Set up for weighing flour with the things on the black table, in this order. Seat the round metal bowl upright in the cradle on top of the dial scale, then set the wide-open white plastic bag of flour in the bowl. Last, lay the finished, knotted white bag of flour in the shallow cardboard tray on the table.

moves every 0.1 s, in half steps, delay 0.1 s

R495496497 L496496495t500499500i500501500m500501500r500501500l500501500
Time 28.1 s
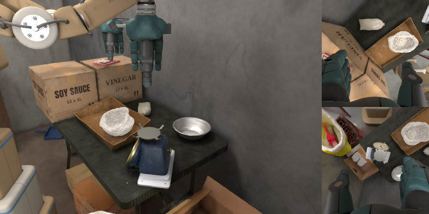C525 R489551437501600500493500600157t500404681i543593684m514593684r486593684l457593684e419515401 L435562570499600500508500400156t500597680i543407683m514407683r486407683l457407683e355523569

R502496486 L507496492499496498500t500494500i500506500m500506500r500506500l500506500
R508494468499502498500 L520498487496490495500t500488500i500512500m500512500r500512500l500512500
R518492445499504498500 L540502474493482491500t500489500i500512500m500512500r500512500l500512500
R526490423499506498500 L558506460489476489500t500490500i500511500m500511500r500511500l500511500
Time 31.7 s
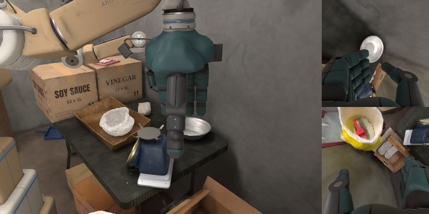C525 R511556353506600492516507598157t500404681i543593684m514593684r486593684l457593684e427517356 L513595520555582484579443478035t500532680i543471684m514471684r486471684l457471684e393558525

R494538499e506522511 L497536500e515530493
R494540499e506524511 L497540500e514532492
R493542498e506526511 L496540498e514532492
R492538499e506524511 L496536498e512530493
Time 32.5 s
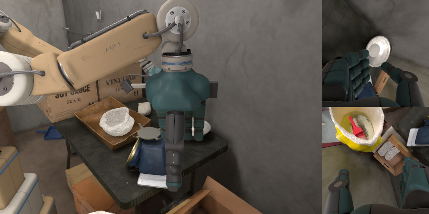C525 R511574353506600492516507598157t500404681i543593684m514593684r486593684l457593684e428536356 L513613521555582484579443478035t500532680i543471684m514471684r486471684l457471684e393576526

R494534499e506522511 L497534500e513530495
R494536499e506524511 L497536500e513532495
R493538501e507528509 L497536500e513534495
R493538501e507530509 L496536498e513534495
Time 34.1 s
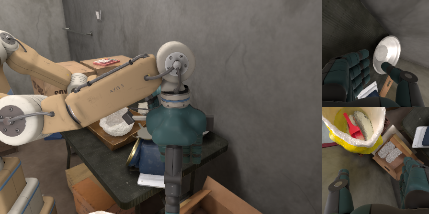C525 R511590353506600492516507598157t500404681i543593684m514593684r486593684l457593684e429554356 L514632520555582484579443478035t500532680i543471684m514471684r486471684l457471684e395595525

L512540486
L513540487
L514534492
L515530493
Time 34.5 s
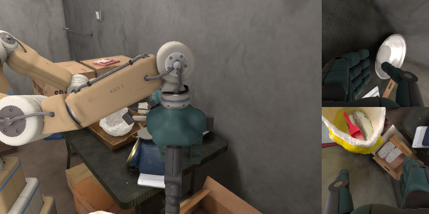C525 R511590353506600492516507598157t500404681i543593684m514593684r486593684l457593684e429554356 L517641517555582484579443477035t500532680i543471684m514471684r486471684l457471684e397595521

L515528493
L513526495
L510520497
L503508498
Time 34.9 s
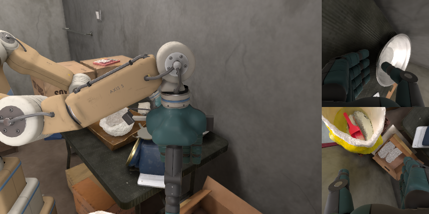C525 R511590353506600492516507598157t500404681i543593684m514593684r486593684l457593684e429554356 L521647516555582484579442477034t500532680i543471683m514471683r486471683l457471683e400592518

hold
hold
hold
Lt500495500i500505500m500505500r500505500l500505500
Lt500489500i500510500m500510500r500510500l500510500
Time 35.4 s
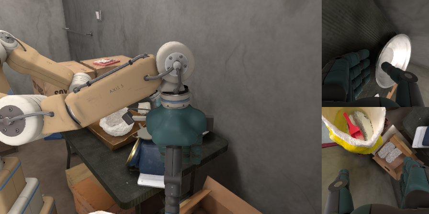C525 R511590353506600492516507598157t500404681i543593684m514593684r486593684l457593684e429554356 L521647516555582484579443477032t500531680i543473683m514473683r486473683l457473683e401592518

Lt500494499i500502500m500502500r500502500l500502500
Lt500485495i500505498m500505498r500505498l500505498
Lt500476490i500510497m500510497r500510497l500510497
Lt500476490i500511497m500511497r500511497l500511497
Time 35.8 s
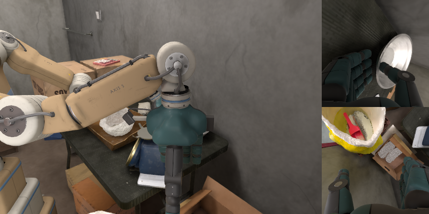C525 R511590353506600492516507598157t500404681i543593684m514593684r486593684l457593684e429554356 L521648516555582484579443477010t500517677i543481682m514481682r486481682l457481682e401593517

Li500508498m500508498r500508498l500508498
Lt500490496i500506499m500506499r500506499l500506499
Lt500490496m500507498r500507498
Li500507498m500507498r500507498l500507498
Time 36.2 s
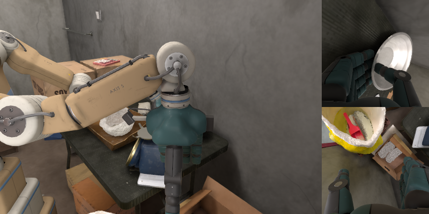C525 R511590353506600492516507598157t500404681i543593684m514593684r486593684l457593684e429554355 L521648516555582484579443477000t500508674i543487681m514487681r486487681l457487681e401593517

Lt500488495i500507498m500507498r500507498l500507498
Lm500507498r500507498
hold
Li500507497m500508497r500508497
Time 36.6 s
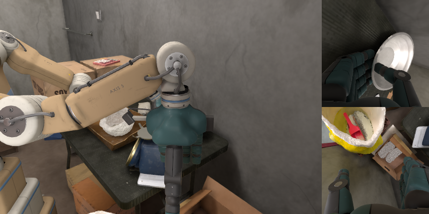C525 R511590353506600492516507598157t500404681i543593684m514593684r486593684l457593684e429554355 L521648516555582484579443477000t500508675i543487682m514487682r486487682l457487682e401592517

Lt500487494l500507497
hold
hold
L493492498
L493490498
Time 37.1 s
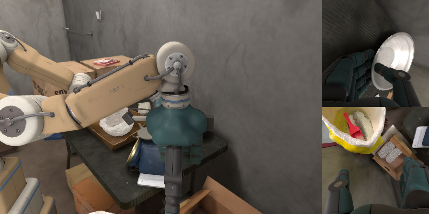C525 R511590353506600492516507598157t500404681i543593684m514593684r486593684l457593684e429554355 L521648516555582484579443477000t500508675i543487682m514487682r486487682l457487682e400593518

hold
L494494499
hold
hold
R493496501 L494494499
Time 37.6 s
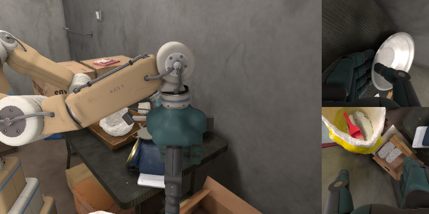C525 R511590353506600492516507598157t500404681i543593684m514593684r486593684l457593684e429554355 L521647516555582484579443477000t500508675i543487682m514487682r486487682l457487682e400593518

R493488501e503478510 L494488499e514476492
R493478501e503466510 L497478500e514464492
R493468501e503452513 L496466498e514454492
R493462501e503444513 L494458499e514446492
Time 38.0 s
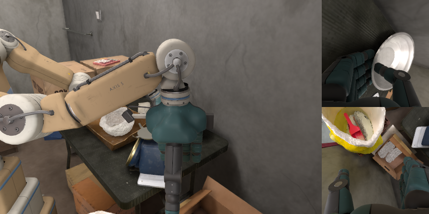C525 R511587353506600492516506598157t500404681i543593684m514593684r486593684l457593684e428551355 L521645516555582484579443477000t500508675i543487682m514487682r486487682l457487682e400589518

R494452499e504436515 L496450498e514442492
R494448499e504432515 L496446498e515442493
R494452499e504436515 L494448499e514442492
R494456502e503438513 L496452501e514440492
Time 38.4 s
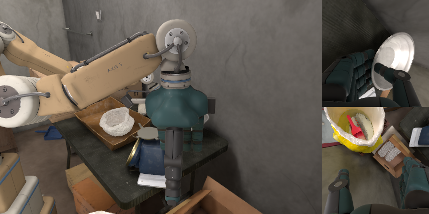C525 R511577353506600492516507598157t500404681i543593684m514593684r486593684l457593684e428540356 L521635516555582484579443477000t500508675i543487682m514487682r486487682l457487682e400580518

R494458502e503440513 L496458501e514440492
R493458501e503440513 L496456498e514442492
R493458501e503440513 L496456498e514444492
R493460501e503442513 L494458499e514444492
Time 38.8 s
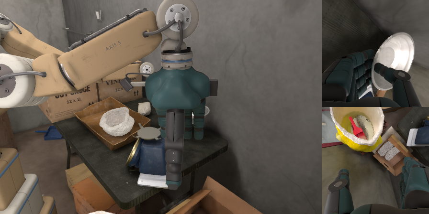C525 R511568353506600492516507598157t500404681i543593684m514593684r486593684l457593684e428531356 L521626516555582484579443477000t500508675i543487682m514487682r486487682l457487682e400571517

R493462501e503442513 L494460499e514444492
R493458501e504440512 L494456499e514442492
R492458499e504438512 L494456499e514442492
R493458498e504438512 L494456499e515440490
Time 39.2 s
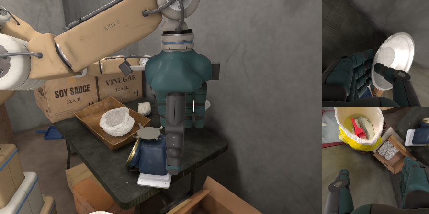C525 R511560353506600492516507598157t500404681i543593684m514593684r486593684l457593684e428522356 L521617516555582484579443477000t500508675i543487682m514487682r486487682l457487682e400562517

R494458499e504438512 L494456499e515440490
R493454501e505436513 L496454498e515440490
R491454502e505436513 L496452498e517442492
R493458501e504440512 L494456499e514444492
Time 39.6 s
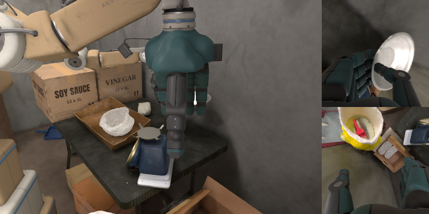C525 R511551353506600492516507598157t500404681i543593684m514593684r486593684l457593684e428513356 L521609516555582484579443477000t500508675i543487682m514487682r486487682l457487682e400553517

R493460501e504440512 L494456499e514444492
R493460501e504440512 L494458499e514442492
R492458499e504438512 L494456499e515442490
R492458499e504440512 L493458498e515442490
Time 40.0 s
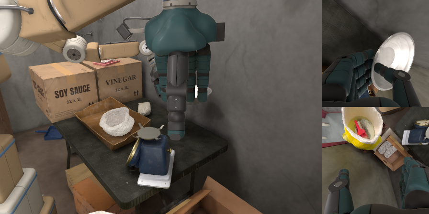C525 R511543353506600492516506598157t500404681i543593684m514593684r486593684l457593684e428504357 L521600516555582484579443477000t500508675i543487682m514487682r486487682l457487682e400544517

R490458500e505438513 L493456498e517440492
R491458502e505436513 L494454499e517438492
R493460501e505438513 L494458499e518438491
R493470501e504446512 L494468499e517442489
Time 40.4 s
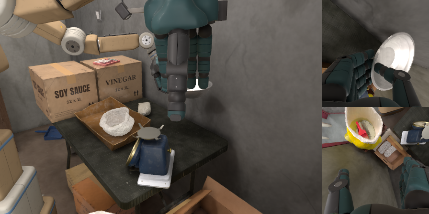C525 R511534353506600492516507598157t500404681i543593684m514593684r486593684l457593684e427496356 L521592516555582484579443477000t500508675i543487682m514487682r486487682l457487682e400535517

R493480501e504458512 L494478499e517456489
hold
hold
hold
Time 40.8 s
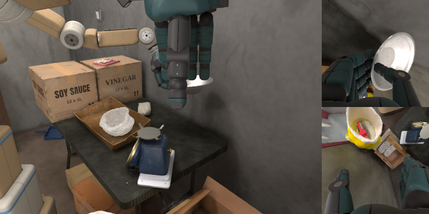C525 R511531353506600492516507598157t500404681i543593684m514593684r486593684l457593684e427493356 L521589516555582484579443477000t500508675i543487682m514487682r486487682l457487682e400532517

hold
hold
L483494485499506498500
L472496471499514498500
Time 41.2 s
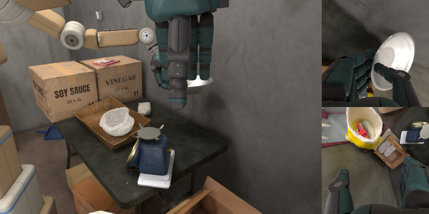C525 R511531353506600492516507598157t500404681i543593684m514593684r486593684l457593684e427493356 L521589516555582484579443477000t500508675i543487682m514487682r486487682l457487682e399533517

L460500455500522500500
L452502441500528500500
L443504430500532500500
L440504427499534498500
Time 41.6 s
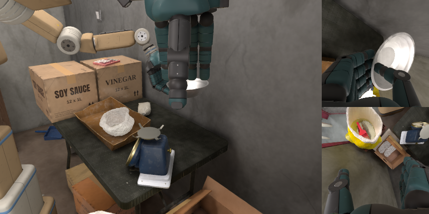C525 R511531353506600492516507598157t500404681i543593684m514593684r486593684l457593684e427493356 L512590505551582475574443463000t500508675i543487682m514487682r486487682l457487682e392542516

L442504426499536498500
L442506426500538500500
L442504426498538501500
L440506427498536501500
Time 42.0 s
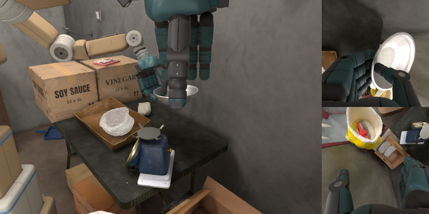C525 R511531353506600492516507598157t500404681i543593684m514593684r486593684l457593684e427493357 L500592489543582463561443445000t500508675i543487682m514487682r486487682l457487682e386549513

L439504426497536500500
L440506427498536501500t500488495i500508498m500509497r500509497l500508498
L445504434500534500500
L449504438498532501500
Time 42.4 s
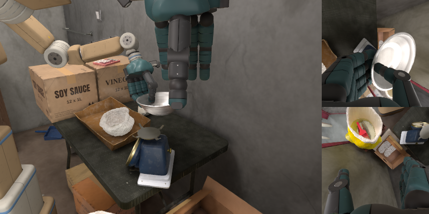C525 R511531353506600492516507598157t500404681i543593684m514593684r486593684l457593684e427493357 L487594473532582453545443431000t500508675i543488682m514488682r486488682l457488682e382554506

L461502454498524501500
L475500471498516501500t500486494i500508497m500509496r500509496l500508497
L486498485
hold
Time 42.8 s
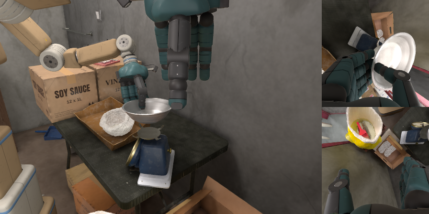C525 R511531353506600492516506598157t500404681i543593684m514593684r486593684l457593684e427493357 L480595464524582448534443425000t500508675i543488682m514488682r486488682l457488682e381555503

hold
hold
hold
hold
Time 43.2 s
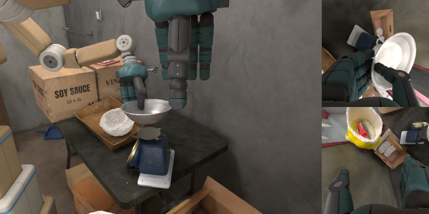C525 R511531353506600492516506598157t500404681i543593684m514593684r486593684l457593684e427493357 L480595464523582448534443425000t500508676i543488682m514488682r486488682l457488682e381555503

L498496504
hold
hold
hold
L499510498503502500500
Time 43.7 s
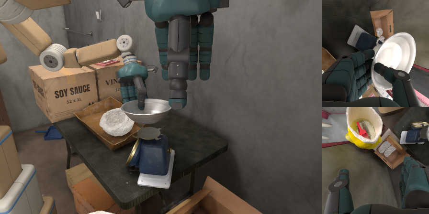C525 R511531353506600492516506598157t500404681i543593684m514593684r486593684l457593684e427493357 L481595464523582448534443425000t500508676i543488682m514488682r486488682l457488682e381555503

L502526496506500501500
L503534495506500501500
L505534496506500501500
L502530496506500501500
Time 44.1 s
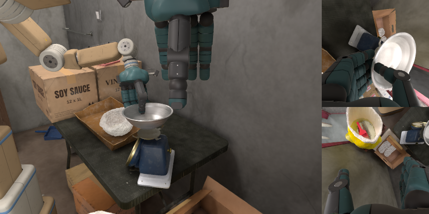C525 R511531353506600492516506598157t500404681i543593684m514593684r486593684l457593684e427493357 L482601463522584451534446423000t500508676i543488682m514488682r486488682l457488682e383554500

L499524498
L497520502
L495518504t500489495i500507497m500508497r500507497l500507497
L497510502t500496498i500502499m500503499r500503499l500502499
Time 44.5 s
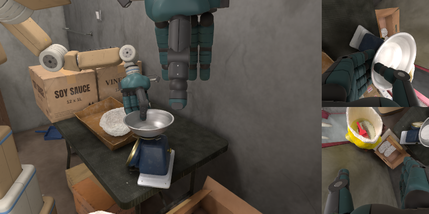C525 R511531353506600492516506598157t500404681i543593684m514593684r486593684l457593684e427493357 L482608463522585453534448422000t500508676i543488682m514488682r486488682l457488682e383554499

Lt500501500i500499500m500499500r500499500l500499500
Lt500502500i500499500m500499500r500499500l500499500
Lt500502500i500498500m500498500r500498500l500498500
L496498501t500503501i500498500m500498500r500498500l500498500
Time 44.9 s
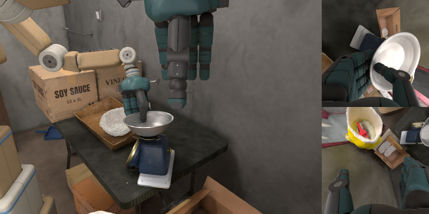C525 R511531353506600492516506598157t500404681i543593684m514593684r486593684l457593684e427493357 L482609463522585453534448422000t500510676i543486683m514486683r486486683l457486683e383554499

Lt500508501i500494500m500494500r500494500l500494500
Lt500519503i500488500m500488500r500488500l500488500
Lt500523504i500489501m500489501r500489501l500489501
Lt500521504i500492501m500492501r500492501l500492501
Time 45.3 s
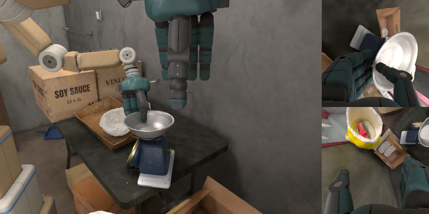C525 R511531353506600492516506598157t500404681i543593684m514593684r486593684l457593684e427493357 L482609463522585453534448422016t500520678i543478683m514478683r486478683l457478683e383554499

Lt500509502
Lt500502501
hold
hold
L493480508
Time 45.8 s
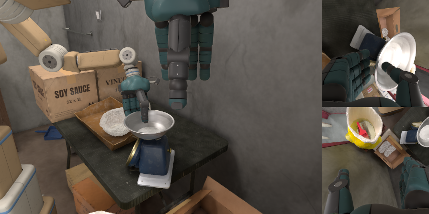C525 R511531353506600492516506598157t500404681i543593684m514593684r486593684l457593684e427493357 L482609463522585453534448422033t500532680i543472684m514472684r486472684l457472684e383554499

L490460516
L486442524
L482434529500502500500i500501500m500501500r500501500l500501500
L477434536503508500500t500499500
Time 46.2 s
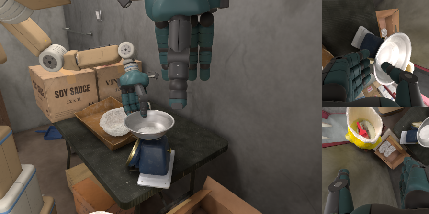C525 R511531353506600493516506598157t500404681i543593684m514593684r486593684l457593684e427493357 L480600467522585453534448422033t500532680i543472684m514472684r486472684l457472684e381555503

L472446542506514498500
L466480547509528493500
L458518550515542490500
L454536551517548489500i500499500m500499500r500499500l500499500
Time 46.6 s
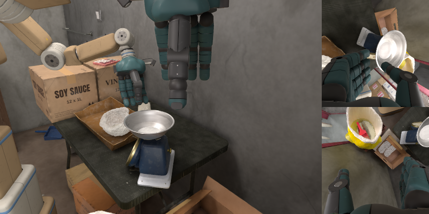C525 R511531353506600493516506598157t500404681i543593684m514593684r486593684l457593684e427493357 L474593476519587455520452414032t500531680i543473684m514473684r486473684l457473684e379555510

L454538551517548489500
L454538551519548488500
L454536551519548488500
L453536550519548488500
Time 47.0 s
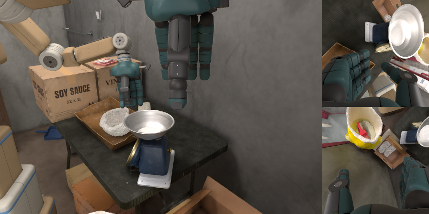C525 R511531353506600492516506598157t500404681i543593684m514593684r486593684l457593684e427493357 L463603489511592463478466409032t500531680i543472684m514472684r486472684l457472684e373557514

L453536550519548488500
L454536549519548488500
L454536549519548488500
L454536549519548488500
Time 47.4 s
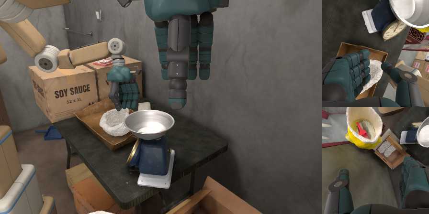C525 R511531353506600492516506598157t500404681i543593684m514593684r486593684l457593684e427493357 L455610498508595471448479417032t500531680i543472684m514472684r486472684l457472684e365561517

L454536549519548488500
L457534546517544489500
L461530541515538490500
L471520531512530493500
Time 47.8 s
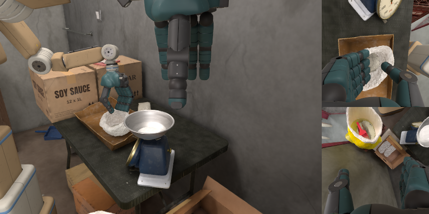C525 R511531353506600492516506598157t500404681i543593684m514593684r486593684l457593684e427492357 L446619509508598481421494439032t500531680i543472684m514472684r486472684l457472684e355564519

L479512522509520495500
L489504509505510496500
hold
hold
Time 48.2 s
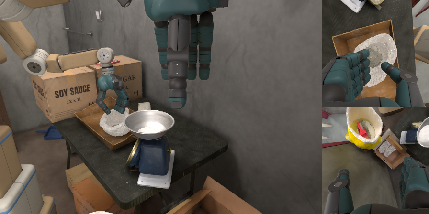C525 R511531353506600492516507598157t500404681i543593684m514593684r486593684l457593684e427492357 L442622513509598485413500450032t500531680i543472684m514472684r486472684l457472684e352565520

hold
L497498500
hold
L498502501501506502500
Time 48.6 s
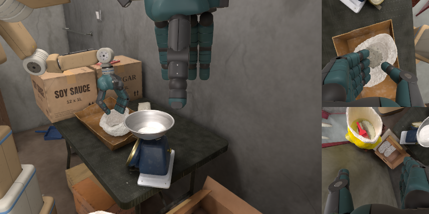C525 R511531353506600492516507598157t500404681i543593684m514593684r486593684l457593684e427492357 L442622513509598485414500450032t500531680i543472684m514472684r486472684l457472684e352565520

L500504500504512502500
L500508500507518502500
L500512500507524502500
L498514501507526502500
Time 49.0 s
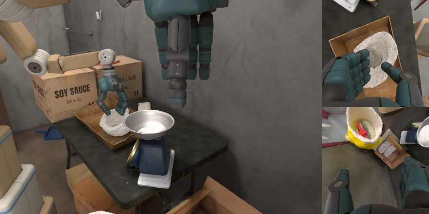C525 R511531353506600492516507598157t500404681i543593684m514593684r486593684l457593684e427492357 L443624513505599488408500462032t500531680i543472684m514472684r486472684l457472684e354564518

L498514501508524501500
L498514501508522501500
L498518501508522501500
L501526502507518502500
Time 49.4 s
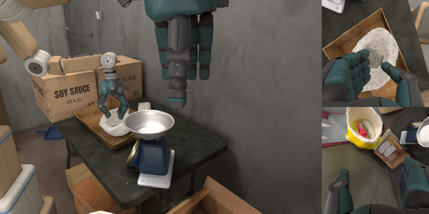C525 R511531353506600492516507598157t500404681i543593684m514593684r486593684l457593684e427492357 L443628513502600493402501479032t500531680i543472684m514472684r486472684l457472684e357565515

L500534500504514502500
L497538500
L496542501502502499500
L497540502
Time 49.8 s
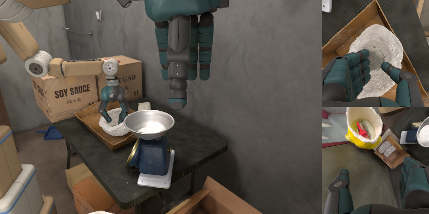C525 R511531353506600492516507598157t500404681i543593684m514593684r486593684l457593684e427492357 L443638514500600495401500486032t500531680i543472684m514472684r486472684l457472684e358565512

L497532500
L499516498
hold
L497496500
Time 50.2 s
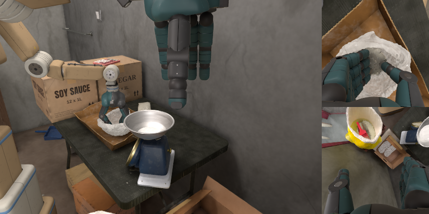C525 R511531353506600492516507598157t500404681i543593684m514593684r486593684l457593684e427492357 L443643514501600495401500486032t500531680i543472684m514472684r486472684l457472684e359565511

hold
hold
hold
hold
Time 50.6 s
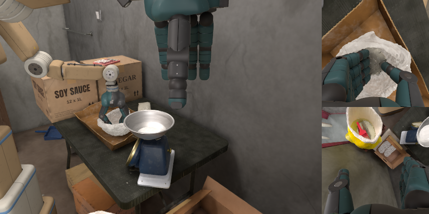C525 R511531353506600492516507598157t500404681i543593684m514593684r486593684l457593684e427492357 L443642514501600495401500486032t500531680i543472684m514472684r486472684l457472684e358565511

L499498498
hold
hold
hold
